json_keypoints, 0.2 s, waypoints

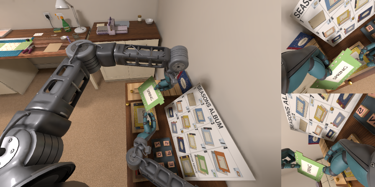R 408 209 128, 59 76 26, 67 -29 -68, 21, tips 15 29 125, 24 65 125, 6 65 125, -10 41 66. L 521 263 215, -43 52 -74, -67 36 65, 0, tips 15 -40 123, 22 -51 125, 6 -50 124, -11 -43 56. Base. Head 48 55. Camera 209 54 685, 39 43 -82, 74 -67 0
{"right": {"points": [336.9, 117.2, 97.1, 394.6, 214.7, 141.6, 421.9, 202.7, 113.8], "thumb": [15.2, 28.9, 124.7], "index": [23.9, 64.8, 125.3], "middle": [6.3, 64.6, 125.5], "ring": [-10.1, 40.7, 65.8]}, "left": {"points": [572.6, 200.1, 303.7, 514.5, 266.5, 221.7, 528.0, 259.3, 208.7], "thumb": [14.9, -40.1, 123.1], "index": [21.7, -51.3, 124.7], "middle": [5.7, -50.2, 124.4], "ring": [-10.7, -43.2, 56.0]}, "base": [0.0, 0.0, 0.000], "head": [0.832, 0.953]}

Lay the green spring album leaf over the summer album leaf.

{"right": {"points": [350.9, 132.8, 101.5, 406.6, 230.2, 148.7, 434.2, 219.6, 120.4], "thumb": [15.5, 28.8, 124.7], "index": [23.9, 65.3, 125.2], "middle": [6.3, 64.6, 125.8], "ring": [-10.1, 40.7, 65.9]}, "left": {"points": [572.5, 200.2, 303.7, 514.5, 266.6, 221.8, 528.0, 259.4, 208.8], "thumb": [19.4, -72.2, 105.7], "index": [19.2, -35.6, 116.9], "middle": [4.4, -33.9, 114.1], "ring": [-10.8, -43.2, 56.1]}, "base": [0.1, 0.0, 0.000]}
